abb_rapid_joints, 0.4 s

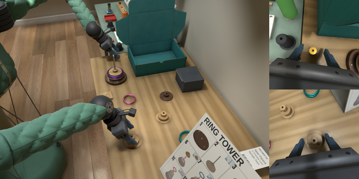R joints 104 41 -120 109 -114 49 60, 832 -140 55, 47 16 -87, 33 -94 0, 70. L joints 91 85 -109 133 -139 65 -102, 619 463 36, 57 15 -81, 26 -97 0, 70. Torso joints 554. Base. Camera 963 -679 816, -15 72 -68, 98 18 -2
T_ROB_R: MoveAbsJ [104.1,41.2,-119.8,108.6,-114.2,48.5,60.1], vmax, fine, tool0;
T_ROB_R: g_MoveTo 70.0;
T_ROB_L: MoveAbsJ [90.6,84.6,-109.0,133.2,-139.2,64.6,-102.4], vmax, fine, tool0;
T_ROB_L: g_MoveTo 70.0;
Set_torso [553.6];
Set_base [0.0,0.0,0.0];

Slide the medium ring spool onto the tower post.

T_ROB_R: MoveAbsJ [102.8,40.8,-119.8,108.3,-115.8,48.2,61.0], vmax, fine, tool0;
T_ROB_R: g_MoveTo 37.0;
Set_base [-0.1,0.0,0.0];
